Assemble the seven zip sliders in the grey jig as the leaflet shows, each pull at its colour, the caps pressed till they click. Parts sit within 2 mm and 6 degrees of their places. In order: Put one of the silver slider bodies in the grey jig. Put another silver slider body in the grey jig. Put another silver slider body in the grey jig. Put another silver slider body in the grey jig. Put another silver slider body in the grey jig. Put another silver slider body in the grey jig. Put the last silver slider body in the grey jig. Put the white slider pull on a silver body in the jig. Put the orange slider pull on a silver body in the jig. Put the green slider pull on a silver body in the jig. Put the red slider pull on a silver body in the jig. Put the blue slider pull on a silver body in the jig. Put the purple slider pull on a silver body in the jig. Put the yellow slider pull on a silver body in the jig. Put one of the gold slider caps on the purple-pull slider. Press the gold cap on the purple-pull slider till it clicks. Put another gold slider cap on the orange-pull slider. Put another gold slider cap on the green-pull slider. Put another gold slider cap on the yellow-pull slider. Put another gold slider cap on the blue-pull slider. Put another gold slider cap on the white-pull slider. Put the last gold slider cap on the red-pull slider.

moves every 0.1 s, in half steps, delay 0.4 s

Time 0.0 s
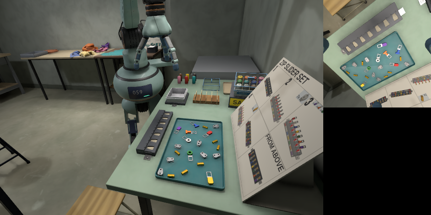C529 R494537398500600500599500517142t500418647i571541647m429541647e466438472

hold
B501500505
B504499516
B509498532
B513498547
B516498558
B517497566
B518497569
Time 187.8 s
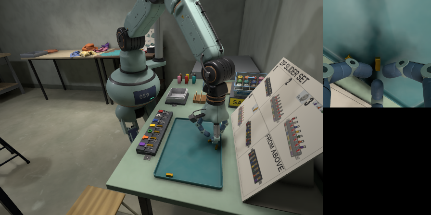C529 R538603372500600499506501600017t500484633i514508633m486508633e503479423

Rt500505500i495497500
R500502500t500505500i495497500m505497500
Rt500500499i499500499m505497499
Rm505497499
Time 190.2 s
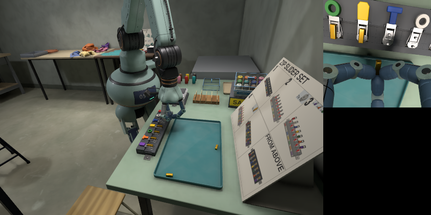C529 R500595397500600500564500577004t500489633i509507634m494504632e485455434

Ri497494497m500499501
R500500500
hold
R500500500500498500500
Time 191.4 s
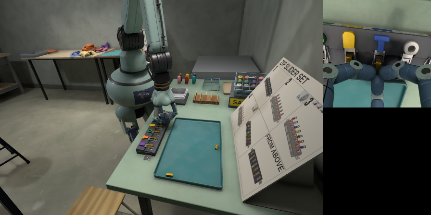C529 R495600401500600500563500578004t500489633i509507634m494504633e483456432

R500508500
hold
hold
R500504500t500502499i498497499
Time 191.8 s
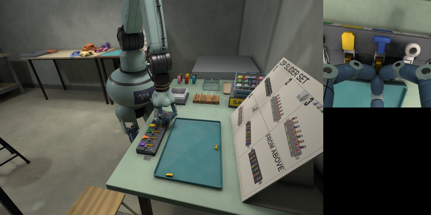C529 R494601401500600500563500578004t500489633i509507633m494504632e484457431

R500502500t500500501i499500500
R500500500t500498500i502501500m498501500
Rt500495500i504502500m496502500
R500498500t500494500i505503500m495503500
R500494500t500497500i504502500m494504500
R500484500i502500499
R504478497500502500500
R517474484500512500500
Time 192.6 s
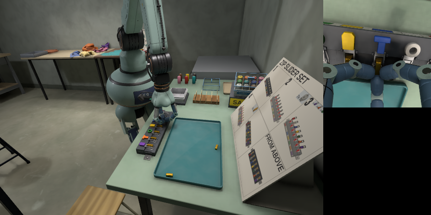C529 R494601401500600500563500578006t500488633i510507633m493504632e484457431

R537478470500524500500
R556486455500536500500
R571492443500546500500
R584496432500556500500
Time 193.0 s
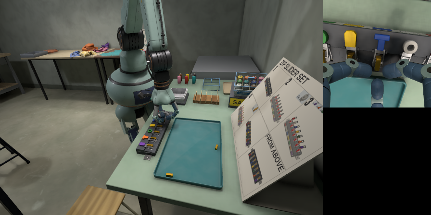C529 R495598401500600500563500578016t500483633i514509633m487508632e483455433

R592498425500562500500
R592502425498564499500
R588504429498562499500
R576510439498554499500
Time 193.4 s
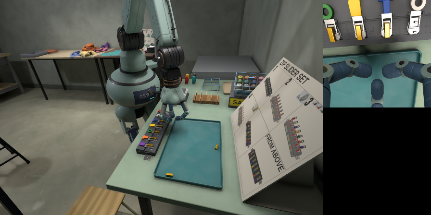C529 R506594392500600500581500559016t500484633i514509632m487508632e487457432

R565516446498546499500
R552524458498538499500
R537528470499528497500
R522528480499516497500
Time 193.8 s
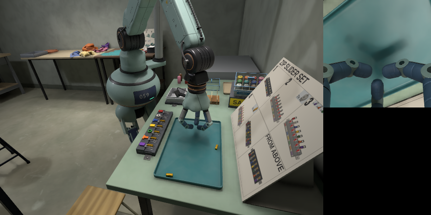C529 R526594376499600500599501516016t500484633i514509632m487508632e496468426

R510524490498508499500
R504514497
hold
hold
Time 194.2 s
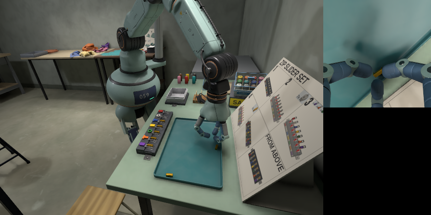C529 R537599366499600500599501486016t500484633i514509632m487508632e502480421

R500508500
R500514500
R500512500
R500508500
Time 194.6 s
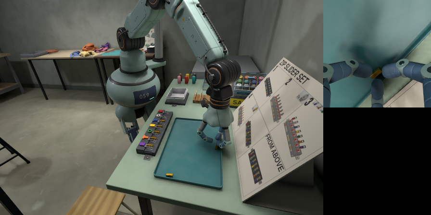C529 R539602365500600499598500483016t500484633i514509632m487508632e503483420

R500506500
hold
hold
R498502499m499500501
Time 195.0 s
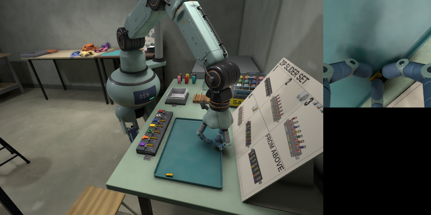C529 R539604365500600499599500483016t500484633i514509632m487508632e503484420

R496502500
R493500501
R486500501
R478502502m498500501
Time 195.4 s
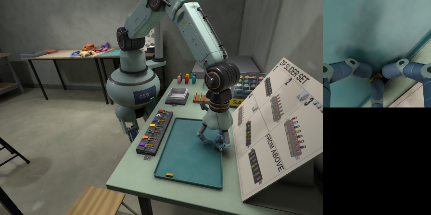C529 R539605365500600499599500483016t500484633i514509632m487508632e503485419

R474502502
R471502503
R473502504
R478502502
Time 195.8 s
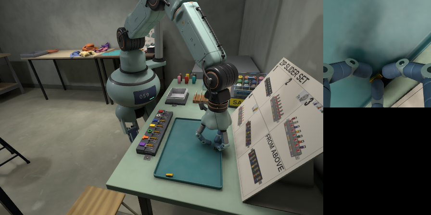C529 R537605365500600499599500483016t500484633i514509632m487508632e503484419

R481500501m498499501
R488498501
R496496500500502500500m499499501
R501488498500506500500
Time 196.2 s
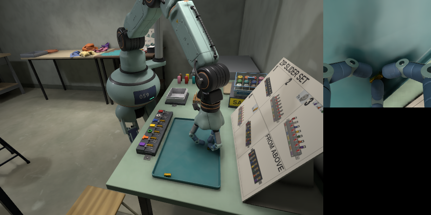C529 R532605365500600499599500483017t500484633i514509632m486508632e500481419

R502482496500514500500m501500500
R501484494500532500500
R500490491500550500500
R502496488500564500500
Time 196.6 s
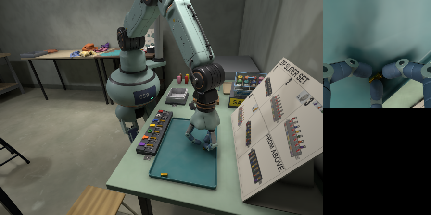C529 R529605365500600499598500482017t500484633i514509632m485507633e498480419

R500500487500568500500
R500500487500564500500
R500502491500554500500
R501506494500538500500
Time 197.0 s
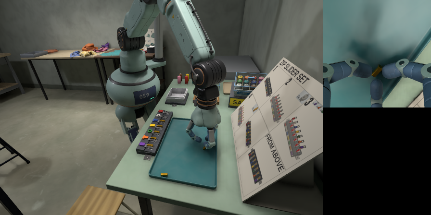C529 R529602364500600499592500460017t500484633i514509632m485508633e498479420

R500508496500526500500
R499506497500514500500
hold
hold
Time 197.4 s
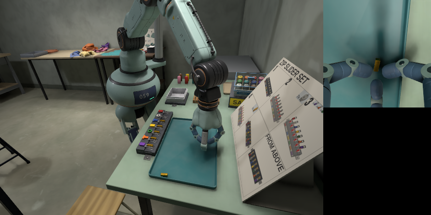C529 R529602362500600499563500422017t500484633i514509632m486508633e498481418

R498506499500496500500
R496512498500492500500
R496514498500492500500
R496510498t500505499i496497500m505498499
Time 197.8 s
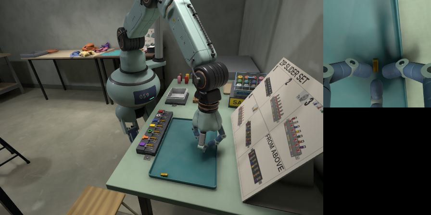C529 R529603361499600500553500415017t500484633i514509632m486508633e498482418

R498508499
Rt500505500m505498500
R500502500t500504500i496497500m504498500
Rt500499500i500499500m504498500
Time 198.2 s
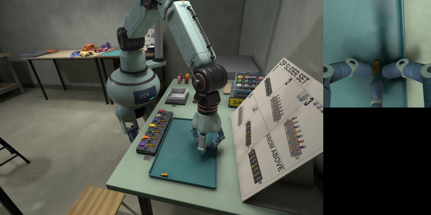C529 R529605361500600500557500418017t500484633i514509632m486508633e498483417

Rm504497500
Ri500500499m504497500
Rt500502499i497499498m501499499
R499496502t500504499i496498498m501500498
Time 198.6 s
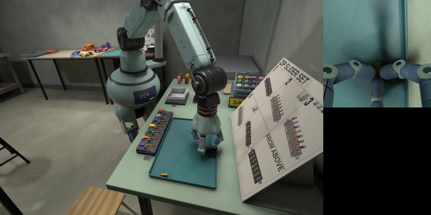C529 R528606360499600500557500418007t500488633i511506633m491505633e498484417

R499486502
R497476505501496498500
R491466518500482500500
R479458534500466500500
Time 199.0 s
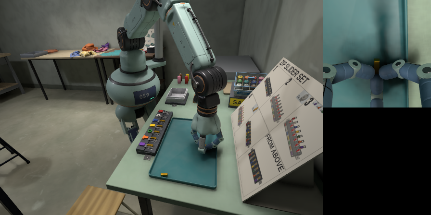C529 R528606360499600500557500418005t500487632i510506633m495503633e498484417

R464460558500444500500
R450470577500422500500
R439482592502406501500
R435492604502398501500
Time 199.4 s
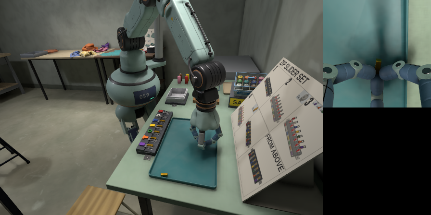C529 R527601362500600499562500421004t500489633i509507633m494503631e497479419

R435498604502398501500
R437500600501400503500
R445504586501412503500
R451506576502424501500
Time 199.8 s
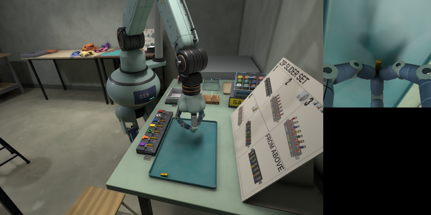C529 R519595376500600499590499457004t500489633i509507633m494503631e491464428

R461510561502440501500
R470514548502454501500
R482518529502472501500i498495498
R492518511502488501500
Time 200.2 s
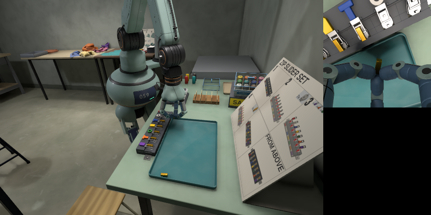C529 R504594400500600499593500537004t500489633i509507633m494503631e486454436

R499512502
hold
R500500500
hold
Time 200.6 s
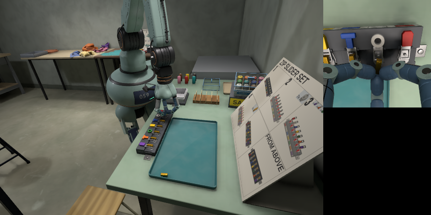C529 R497597410500600500574500567004t500489633i509507633m495503631e485452437

R500500500500498500500
R503504499500490500500
R503506499500482500500
R503508499
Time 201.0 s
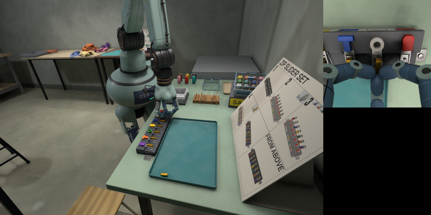C529 R497599411500600500573500568004t500488633i509507633m495503631e486454436

R503508499500496500500
R500506500
R500506500
R500508500
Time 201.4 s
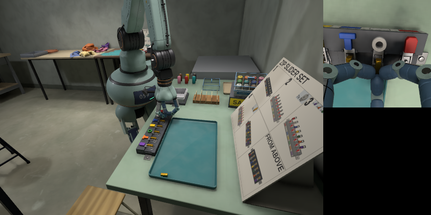C529 R498600411500600500567500574004t500488633i509507633m495503631e486454435

R500510500
hold
hold
hold
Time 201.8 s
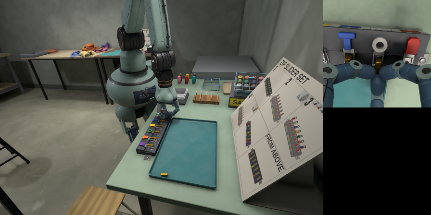C529 R498601411500600500566500575004t500488633i509507633m495503631e487455435

R500504500t500504498i496495497m503499499
R500506500t500506496i493493494m506497496
hold
R498506499t500506496i493493494
R498508499
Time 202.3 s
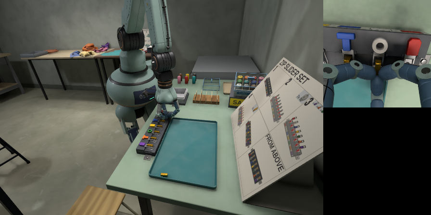C529 R498602411500600500567500575002t500489632i509506632m495503631e487456434

hold
R500508500
hold
hold
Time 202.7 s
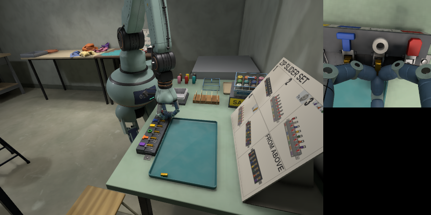C529 R498602411500600500567500575001t500490631i509506632m496503630e487456434

hold
hold
R498502499t500503498i495496497m503498498
R498498499t500501500i499499500m501500500
R500496500t500498500i501501500m499501500
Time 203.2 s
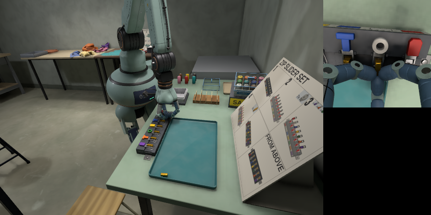C529 R498602411500600500567500575001t500490631i509506632m496503629e487456434

R500494500t500496500i504502500m497502500
R500492500t500496499m496502499
R500492500m497502500
R500486500t500499500m495503501
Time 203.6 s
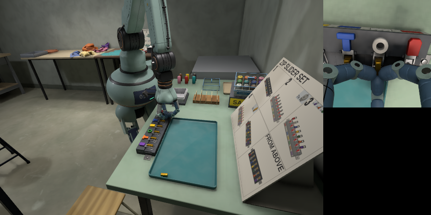C529 R498602411500600500567500575002t500490632i509506632m496503630e487456434

R499478497t500499501i501500500m495503502
R497476476500508500500m495502502
R495478450500516500500t500499501i501500501m497501502
R492484426500522500500m498501502
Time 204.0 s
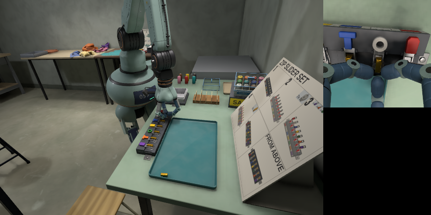C529 R498600411500600500567500575009t500486631i512508632m493505629e486455435

R491492407500528500500
R491496389500532500500
R490498374499534502500m499500500
R489500372497534501500
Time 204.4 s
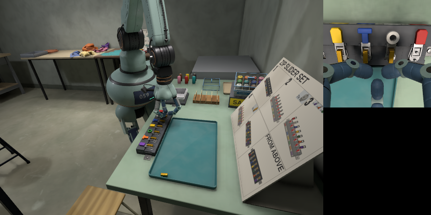C529 R497595403500600500572500569014t500485632i513508632m487508632e484452436

R490502374498532499500
R489502376498530499500
R490506383497528501500
R491512398497524501500
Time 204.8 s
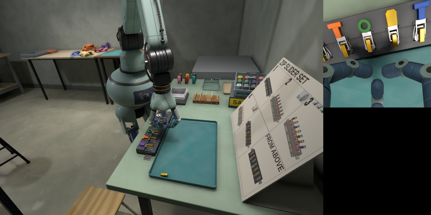C529 R495594382500600500585500552015t500484632i513508633m487508633e481459428

R493518412498520499500
R494522431498516499500
R495526450498512499500
R497528467
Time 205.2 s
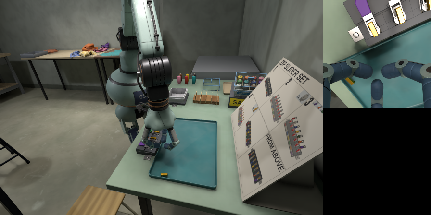C529 R492595352500600500596500529016t500484632i513508633m486508633e479471416

R499524481497504501500
R499514493
hold
R500500500500500500500
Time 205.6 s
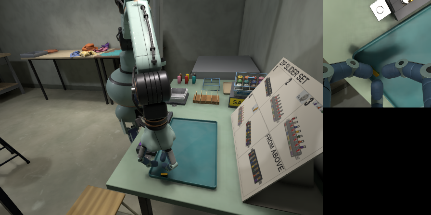C529 R491600339500600500598500518016t500484632i513508633m486508633e477484408

R500500500
hold
hold
R501506503
R500512504
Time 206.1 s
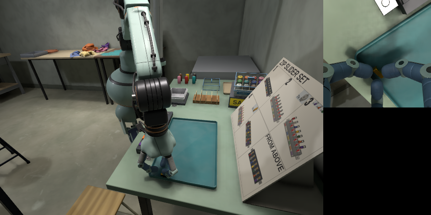C529 R490602337500600500599500517016t500484632i513508633m486508633e477488406

R499514502
R500510500
R500506500
hold
hold
